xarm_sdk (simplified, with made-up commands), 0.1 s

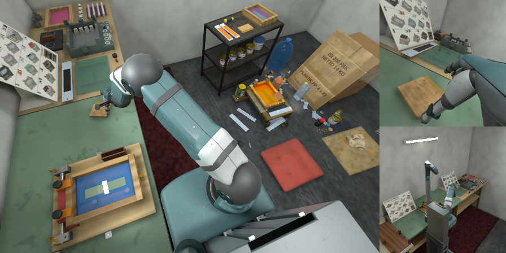R 679 359 44, 18 45 -88, 98 4 22, 72, tips 16 -13 123, 15 105 124, 6 44 74. Base. Camera 3 150 766, 47 -18 -87, -35 -94 0
arm.set_servo_cartesian([679.1, 359.1, 43.9, 166.2, -25.6, 98.2])
arm.set_gripper_position(635)
arm.move_thumb(15.5, -12.6, 122.9)
arm.move_index(15.3, 104.6, 124.1)
arm.move_middle(6.4, 43.7, 74.2)
base.move(0.0, 0.0, 0.0)

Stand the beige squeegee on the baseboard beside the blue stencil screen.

arm.set_servo_cartesian([677.6, 350.9, 39.1, 170.6, -37.0, 87.2])
arm.move_thumb(15.5, -12.5, 123.1)
arm.move_index(15.3, 105.7, 123.4)
arm.move_middle(6.4, 43.7, 74.4)
base.move(0.1, 0.0, 0.0)
